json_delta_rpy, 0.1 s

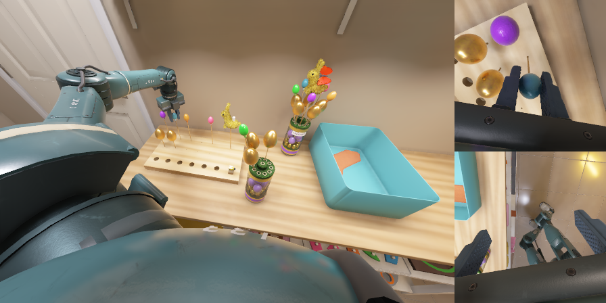R 409 -377 484, -1 0 -100, -70 -72 1, 110. L 452 648 171, 2 15 -99, 99 -16 -1, 25. Base. Head 37 46. Camera 94 49 598, 56 42 -72, 60 -80 0

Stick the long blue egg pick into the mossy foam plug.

{"left": {"position": {"x": 0.1, "y": 0.0, "z": 6.0}, "grip": 0.20}}
